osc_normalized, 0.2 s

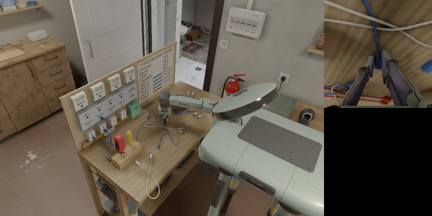R 727 -267 825, 14 -21 -97, 83 55 0, 15. Base. Camera -45 738 1919, 49 -62 -62, -78 -63 1

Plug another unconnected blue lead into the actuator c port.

[0.001, -0.002, 0.136, -0.026, -0.012, 0.000, 1.00, 0.000, 0.000, 0.000]
